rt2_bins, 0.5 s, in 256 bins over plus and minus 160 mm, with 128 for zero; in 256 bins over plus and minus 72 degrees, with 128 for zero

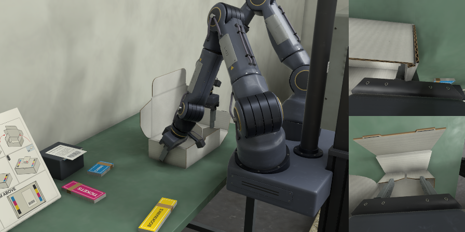R 430 -140 861, 0 0 -100, -100 1 0, 70. L 447 100 803, 49 0 -87, -1 100 0, 9. Base. Camera -388 1267 1483, 53 -78 -34, -82 -57 1

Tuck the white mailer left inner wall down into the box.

0 128 128 128 128 128 128 93 128 128 124 128 128 128 234 128 128 128
